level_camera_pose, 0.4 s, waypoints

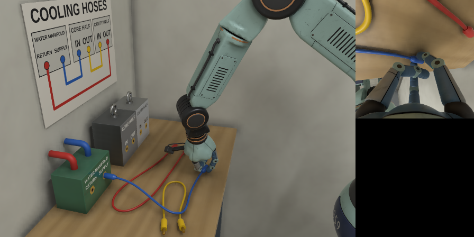R 85 548 821, 18 92 34, 44 -38 82, 19, tips 0 23 116, 14 5 151, -13 5 150. Base. Camera 565, 0 41 91, 100 0 0
R521637455518592534544462582019t500500500i500500500m500500500 B500500500

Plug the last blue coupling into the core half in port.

R519629456514592535534462586004i488494496m511498496 B501499500
